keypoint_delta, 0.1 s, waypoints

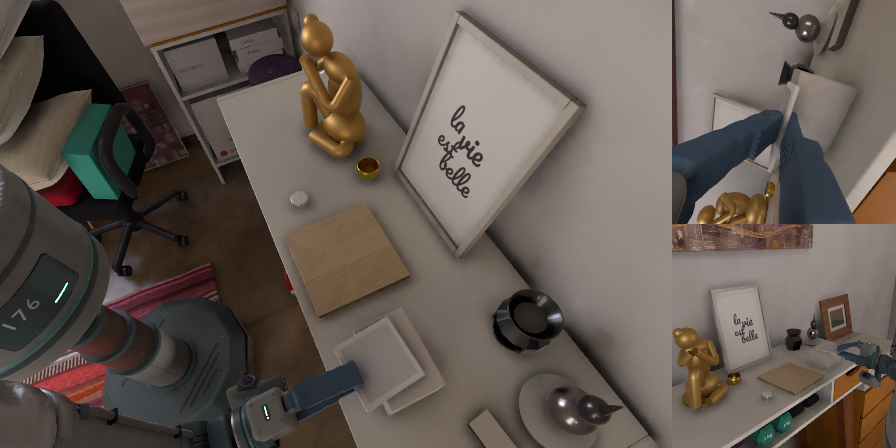R -3 534 88, 91 1 42, -1 100 0, 4. Camera 604, -6 84 54, 100 7 0

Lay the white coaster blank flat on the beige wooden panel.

R500495505500505500500495500
